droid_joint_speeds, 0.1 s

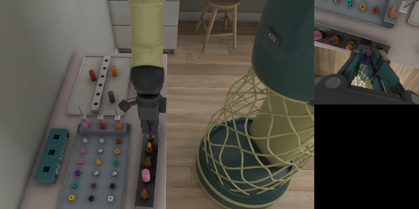R joints 131 -3 29 117 -50 -26 93, 591 27 120, -1 0 -100, -42 -91 1, 19. Torso joints 671. Camera 716 446 796, -20 -57 -79, -94 34 0

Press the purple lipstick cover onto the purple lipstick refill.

[-0.08, -0.08, -0.07, -0.03, -0.02, 0.11, 0.03, 1.00, 0.000]
